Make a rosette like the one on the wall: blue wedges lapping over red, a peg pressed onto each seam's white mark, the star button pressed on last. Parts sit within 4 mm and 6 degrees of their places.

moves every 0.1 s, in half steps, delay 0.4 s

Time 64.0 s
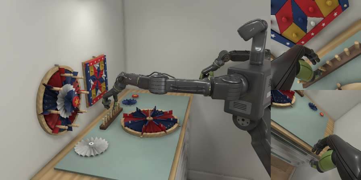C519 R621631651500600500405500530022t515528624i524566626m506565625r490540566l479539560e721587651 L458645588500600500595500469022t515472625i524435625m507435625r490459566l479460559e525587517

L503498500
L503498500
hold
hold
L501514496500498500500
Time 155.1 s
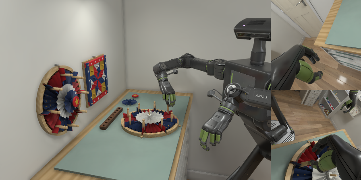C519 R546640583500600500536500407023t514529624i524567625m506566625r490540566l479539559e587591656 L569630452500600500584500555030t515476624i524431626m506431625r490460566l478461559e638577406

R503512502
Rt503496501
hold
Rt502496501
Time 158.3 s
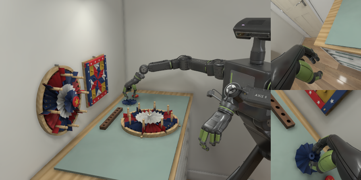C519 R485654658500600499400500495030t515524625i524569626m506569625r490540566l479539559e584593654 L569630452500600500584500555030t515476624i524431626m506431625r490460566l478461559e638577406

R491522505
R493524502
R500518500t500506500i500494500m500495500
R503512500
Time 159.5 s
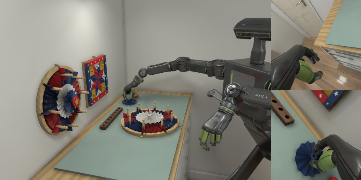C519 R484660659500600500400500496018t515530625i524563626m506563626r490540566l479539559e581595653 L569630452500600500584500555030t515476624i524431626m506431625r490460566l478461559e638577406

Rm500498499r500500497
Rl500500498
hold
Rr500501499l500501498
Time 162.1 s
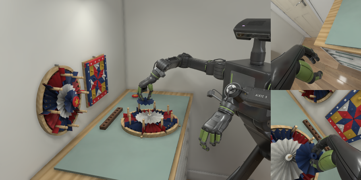C519 R512632584500600501400500493016t515531624i524562625m507562625r490541560l478540554e580589652 L569630452500600500584500555030t515476624i524431626m506431625r490460566l478461559e638577406

hold
R502498501
hold
hold
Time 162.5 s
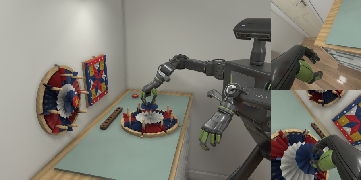C519 R516634573500600500400500493016t515531624i524562625m507562625r490541560l478540554e572590646 L569630452500600500584500555030t515476624i524431626m506431625r490460566l478461559e638577406

hold
R500498500
hold
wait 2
R504510501497506500500
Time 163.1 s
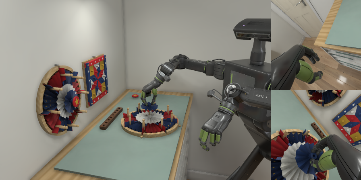C519 R516634573500600500400500493016t515531624i524562625m507562625r490541560l478540554e572590646 L569630452500600500584500555030t515476624i524431626m506431625r490460566l478461559e638577406

R506520502494510498500
R503518502
R502512501
R503512500
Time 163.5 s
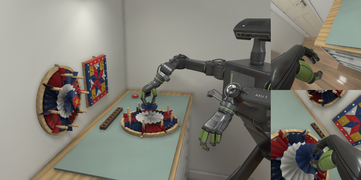C519 R516635573500600500400500493016t515532624i524562625m507562625r490541560l478540554e572590646 L569630452500600500584500555030t515476624i524431626m506431625r490460566l478461559e638577406

R503512500
hold
R502500501
hold
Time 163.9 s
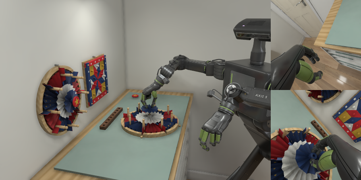C519 R516639573501600498400501497016t515532624i524562625m507562625r490541560l478540554e572591646 L569630452500600500584500555030t515476624i524431626m506431625r490460566l478461559e638577406

hold
R503516500
R503532500t500503500i500498500r500501499
R501528498t500501500i500499500m500499500r500500499
R501516498t500499500i500501500m500501500r500499500
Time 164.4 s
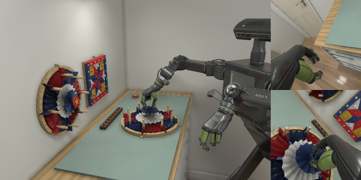C519 R517640573501600498400501497015t515532624i524562625m507562625r490541560l478540554e573591647 L569630452500600500584500555030t515476624i524431626m506431625r490460566l478461559e638577406

R503506500t500497500i500504500m500504500r500499501
Rt500495500i500506500m500506500
Rt500493500i500507500m500506500r500500502l500500502
Rt500494500i500504500r500501503
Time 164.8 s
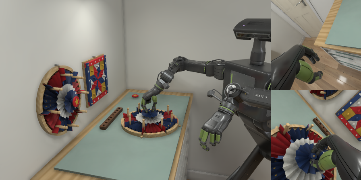C519 R517646573501600498400501497016t515531625i524562625m507562625r490541560l478540554e573593646 L569630452500600500584500555030t515476624i524431626m506431625r490460566l478461559e638577406

Rt500497500r500500504
Rm500501501l500500502
R502494501t500495500i500506500m500506501
R502470501t500483500i500516500m500516501r500500502l500500502
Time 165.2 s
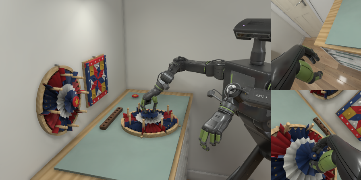C519 R517647573501600498400501497028t515526625i524568625m507568625r490540561l478540555e572593646 L569630452500600500584500555030t515476624i524431626m506431625r490460566l478461559e638577406

R500448510500502500500t500484500m500515500l501499503
R495454547500508500500t500489500
R487472590500512500500
R482488616500512500500
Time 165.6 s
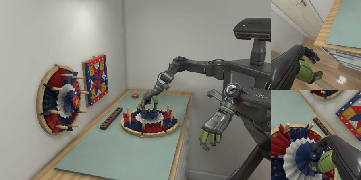C519 R517646574501600498400501497036t515522625i524572625m507572626r490540565l478540557e573593646 L569630452500600500584500555030t515476624i524431626m506431625r490460566l478461559e638577406

R480502622502512501500
R478512623502510501500
R478514623502510501500
R478516623502510501500
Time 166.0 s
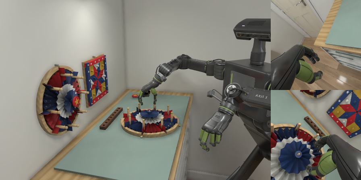C519 R514637587501600497400501503062t515508625i524585625m507585625r490540566l479539560e579591651 L569630452500600500584500555030t515476624i524431626m506431625r490460566l478461559e638577406

R480516622502510501500
R481518623501510498500
R480520622500508500500
R480522622502508501500
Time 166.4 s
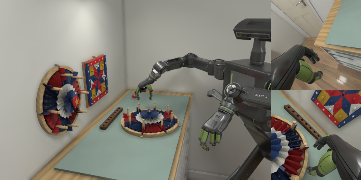C519 R509640614500600498401501511062t515508625i524585625m507585625r490540566l479539560e594591659 L569630452500600500584500555030t515476624i524431626m506431625r490460566l478461559e638577406

R480522622502510501500
R479524619502510501500
R478526618502510501500
R479526616503510500500
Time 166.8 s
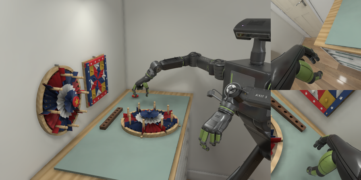C519 R504645642501600498402501518062t515508625i524585625m507585625r490540566l479539560e601590662 L569630452500600500584500555030t515476624i524431626m506431625r490460566l478461559e638577406

R481526610503512500500
R485524590502512501500
R490518567502510501500
R495508535502506501500
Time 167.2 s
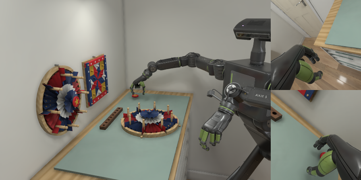C519 R500651669500600499403501525062t515508625i524585625m507585625r490540566l479539560e599590661 L569630452500600500584500555030t515476624i524431626m506431625r490460566l478461559e638577406

R500500510
hold
R502496497
R501498496500502500500
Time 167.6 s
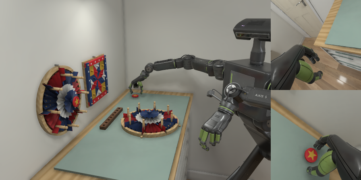C519 R497657688500600499406500533062t515508625i524585625m507585625r490540566l479539560e591593658 L569630452500600500584500555030t515476624i524431626m506431625r490460566l478461559e639577406

R497496498500512500500
R495496496500522500500
R495496496500528500500
R494496498502528501500
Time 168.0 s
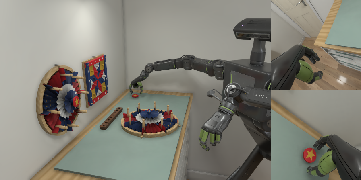C519 R496657688500600500406500533062t515508625i524585625m507585625r490540566l479539560e591593658 L569630452500600500584500555030t515476624i524431626m506431625r490460566l478461559e639577406

R496494499502518501500
hold
hold
hold
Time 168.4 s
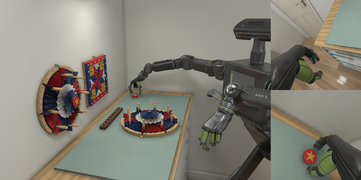C519 R495657688500600500413500549062t515508625i524585625m507585625r490540566l479539560e590593657 L569630452500600500584500555030t515476624i524431626m506431625r490460566l478461559e639577406

hold
hold
R505496497
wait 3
R501508498
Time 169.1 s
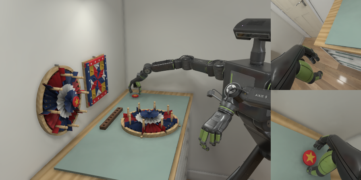C519 R494656688500600500415500553062t515508625i524585625m507585625r490540566l479539560e589593657 L569630452500600500584500555030t515476624i524431626m506431625r490460566l478461559e639577406

R501520498
R501524498
R501520498t500505500i500495500m500495500
R502512497
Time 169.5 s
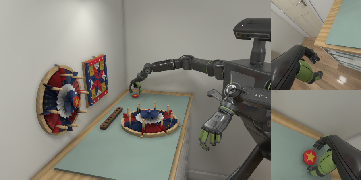C519 R495656687500600500415500553062t515508625i524585625m507585625r490540566l479539560e589593657 L569630452500600500584500555030t515476624i524431626m506431625r490460566l478461559e639577406

R504506498i500495500m500495500
Rt500504500i500495500m500495500
R503498500t500504500i500495500m500495500
Rt500504500i500495500m500495500
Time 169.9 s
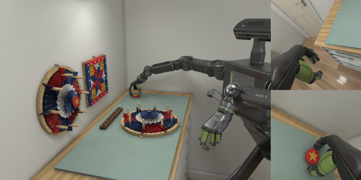C519 R495662687500600500415500553061t515508625i524584625m507585625r490540566l479539560e588595657 L569630452500600500584500555030t515476624i524431626m506431625r490460566l478461559e639577406

Rt500499500i500499500m500495500
Rt500501500i499499500m500499500
Rt501507499i499497499m500498499r500500498l500500499
Rt501514498i499494499m500496498r500500497l500500497
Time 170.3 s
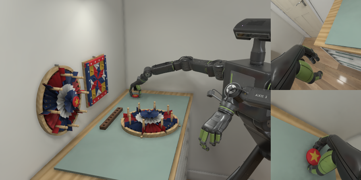C519 R495663687500600500415500553049t515514625i524577625m507578625r490540566l479539560e588595656 L569630452500600500584500555030t515476624i524431626m506431625r490460566l478461559e639577406

Rt501515498m500495498
R504494495i500492499m500493498r500500497
R505478484r499500497l501501498
R509460466i499492499l501501498
R514450437r500500497l501501498
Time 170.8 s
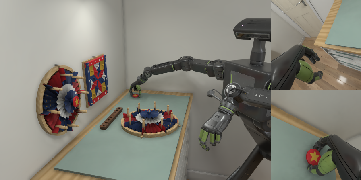C519 R495663687500600500415500553046t515515624i524576625m507576625r491540565l479539559e588595656 L569630452500600500584500555030t515476624i524431626m506431625r490460566l478461559e639577406

R520450414m499494499l500500498
R524456396r500501497l500500498
R524460389
R524464386r500501498l500501498
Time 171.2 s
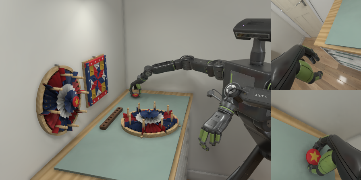C519 R495659684500600500415500553045t515515624i524575625m507575625r490540561l479540556e590593658 L569630452500600500584500555030t515476624i524431626m506431625r490460566l478461559e639577406

R524468386
R524470383t500514498r500501498l500501498
R525472382
R525474382
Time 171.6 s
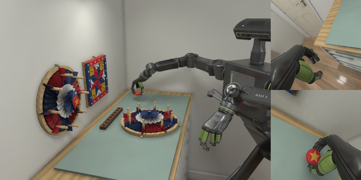C519 R500650662500600500415499553045t515515624i524575625m506575625r490541558l479540553e597590661 L569630452500600500584500555030t515476624i524431626m506431625r490460566l478461559e639577406

R525476382500502500500r499501499
R525478382
R527478383e441504468
R527480383e434500460
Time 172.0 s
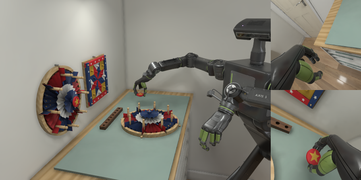C519 R504643637500600500415500553045t515515624i524575625m506575625r490542556l478542551e595591660 L569630452500600500584500555030t515476624i524431626m506431625r490460566l478461559e638577406

R525482385e431502452
R526486387
R523488391
R519494408498500499500
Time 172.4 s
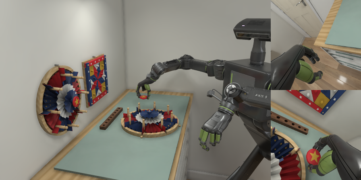C519 R510639611500600500416499554045t515515624i524575625m506575625r490543556l478542551e584593654 L569630452500600499584500555030t515476624i524431626m506431625r490460566l478461559e638577406

R516498431
R510498465
hold
hold
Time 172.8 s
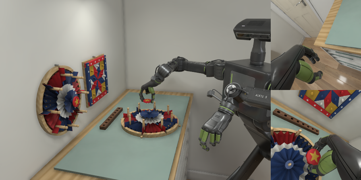C519 R514636586500600501416499554045t515515624i524575625m506575625r490543556l478542551e568594642 L569630452500600500584500555030t515476624i524431626m506431625r490460566l478461559e638577406

hold
hold
hold
R500500500
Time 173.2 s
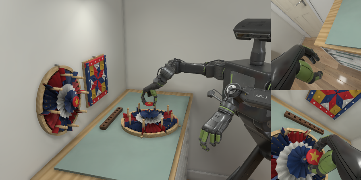C519 R516636576500600500416500554045t515515624i524575625m506575625r490543556l478542551e562595636 L569630452500600500584500555030t515476624i524431626m506431625r490460566l478461559e638577406

R500500503
hold
R502498501
hold
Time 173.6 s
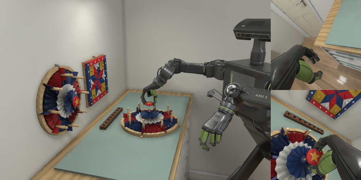C519 R516636577500600500416500554045t515515624i524575625m506575625r490543556l478542551e562595636 L569630452500600500584500555030t515476624i524431626m506431625r490460566l478461559e638577406

hold
R502508488500498500500
R503518480
R502518481498498499500
R503514487
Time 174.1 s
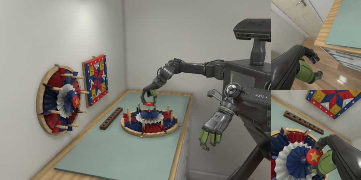C519 R516636577500600500416500554045t515515624i524575625m506575625r490543556l478542551e563595636 L569630452500600500584500555030t515476624i524431626m506431625r490460566l478461559e638577406

R502512494
R503510500
R502510501e500498500
R502510501
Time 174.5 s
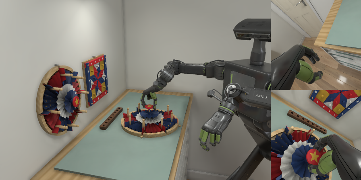C519 R516640573501600500415501553045t515515624i524575625m506575625r490543556l478542551e561596634 L569630452500600500584500555030t515476624i524431626m506431625r490460566l478461559e638577406

R502506501
hold
hold
Rt500510499i499494499m501495499
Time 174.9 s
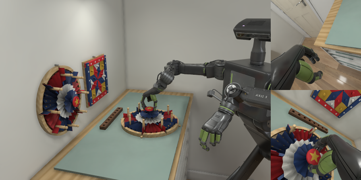C519 R516642573501600500415501553045t515515624i524575625m506575625r490543556l478542551e561597633 L569630452500600500584500555030t515476624i524431626m506431625r490460566l478461559e638577406

R500498500t500503500i500498500m500498500
Rt500499500i500501500m500501500
R501496498t500497500i500504500m499503500
R501484498t500496500i500506500m500506500
R499472502t501493500i500509500m500510500r500500503l501498502
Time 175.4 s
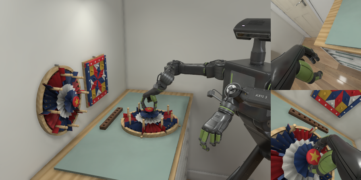C519 R516643573501600500415501553045t514515624i524575625m506575625r490543556l478542551e561597634 L569630452500600500584500555030t515476624i524431626m506431625r490460566l478461559e638577406

R488474511t501496500m500507500r500499503l501498505
R474484520i500504500m500504500r500498507l500499504
R469494523r500499504l500499503
R470502522
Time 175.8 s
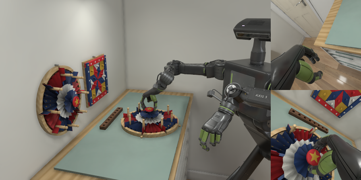C519 R516642573501600500415501553052t514512624i524579625m506578625r490543556l478542551e561597633 L569630452500600500584500555030t515476624i524431626m506431625r490460566l478461559e638577406

R482512513r500500502l500500502
R496518505l501500502
R502520501r500500502
R504526501t500502500r500500502l501500502
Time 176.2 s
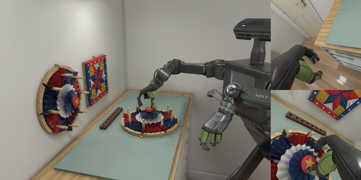C519 R511639576501600500415501553063t515508624i524585625m506585625r490541562l478540555e562595635 L569630452500600500584500555030t515476624i524431626m506431625r490460566l478461559e638577406

Rt501502500r500500502
hold
R503526502t502502501l500500501
hold
